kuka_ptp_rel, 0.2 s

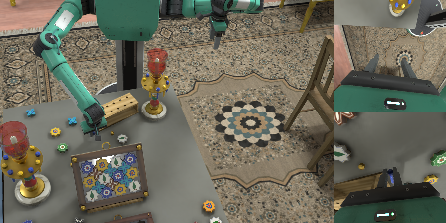R joints 96 15 -123 65 -66 78 15, 672 -134 843, -22 -11 -97, 47 -88 -1, 16. L joints 138 66 -102 104 -63 115 -40, 457 401 1260, 1 0 -100, -99 -14 -1, 65. Torso joints 608. Base. Camera 1793 105 2298, -66 6 -75, 1 100 7

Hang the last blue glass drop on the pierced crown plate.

R: PTP_REL {A1 0.74, A2 0.11, A3 0.28, A4 0.67, A5 -0.23, A6 0.27, A7 -0.40}
R: GRIP(0.0)
L: PTP_REL {A1 -0.05, A2 -0.08, A3 -0.02, A4 -0.10, A5 -0.03, A6 -0.03, A7 -0.04}
